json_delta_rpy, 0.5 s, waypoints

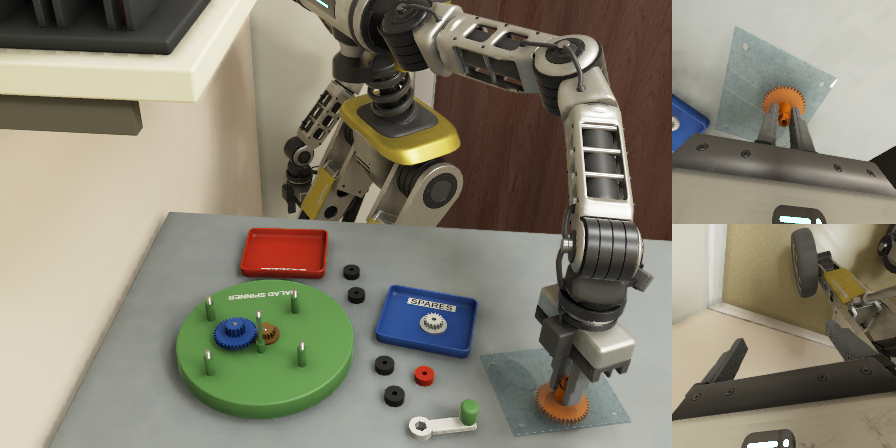R 42 -271 459, 0 0 -100, 0 100 0, 110. L 150 751 886, 0 0 -100, 12 99 0, 16. Base. Camera 660 1136 1532, -37 -73 -58, -89 45 0

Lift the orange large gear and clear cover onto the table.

{"right": {"position": {"x": 0.7, "y": 0.1, "z": -0.2}, "rotation": {"roll": 0.0, "pitch": -0.2, "yaw": -0.3}}, "left": {"position": {"x": -0.2, "y": -0.6, "z": -14.4}, "grip": 0.00}, "base": {"forward": 0.5, "left": 0.0, "turn_left": 0.0}}
